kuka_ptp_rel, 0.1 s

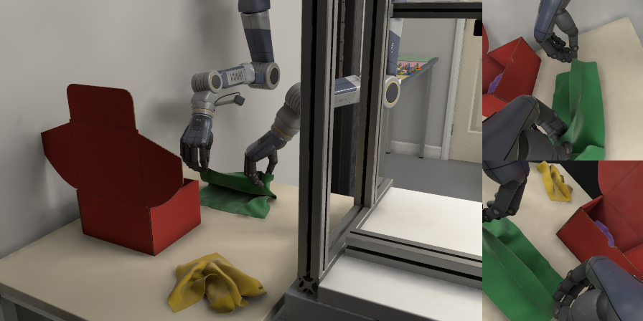R joints 12 -6 -9 97 10 -61 -21, 421 -182 77, -8 -2 -100, 96 26 -8, 0, tips 16 42 123, 21 56 125, 4 56 124, -13 53 122, -28 55 110. L joints -11 12 -8 79 28 -70 -45, 421 4 75, -12 3 -99, -47 88 8, 0, tips 15 -43 122, 20 -56 125, 4 -57 124, -13 -54 122, -28 -56 109. Torso joints 743. Base. Camera 1452 559 549, -81 -49 -34, -51 86 -3

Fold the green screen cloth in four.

R: PTP_REL {A1 -0.31, A2 1.82, A3 -0.34, A4 -1.69, A5 -0.67, A6 -0.91, A7 0.92}
L: PTP_REL {A1 -0.13, A2 1.42, A3 -0.12, A4 -1.95, A5 -0.45, A6 0.05, A7 0.19}
